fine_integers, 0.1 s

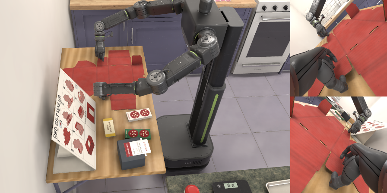R 598 -157 17, 0 13 -99, 0 99 13, 27, tips 14 12 91, 13 65 91, 5 36 63, -8 34 56, -18 33 50. L 599 156 17, 0 -14 -99, 0 99 -14, 26, tips 13 -12 91, 13 -65 91, 5 -37 62, -8 -34 56, -18 -32 50. Base. Camera 565 1305 1200, -12 -68 -72, -99 12 5
59769,-15737,1748,56,31326,2121,2653,1375,1176,9106,1321,6530,9145,524,3648,6283,-832,3368,5597,-1822,3329,4963,59877,15581,1726,47,31324,-2151,2648,1344,-1181,9110,1335,-6523,9124,502,-3656,6238,-843,-3363,5556,-1824,-3223,4996,0,0,0

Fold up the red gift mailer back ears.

59745,-14682,3765,14,31319,2169,2440,1375,1429,8953,1306,6474,9136,552,3650,6279,-760,3375,5547,-1813,3329,4952,59881,14526,3689,52,31313,-2213,2429,1335,-1442,9005,1327,-6603,9122,503,-3626,6264,-845,-3370,5570,-1804,-3217,4990,-3,-12,-2
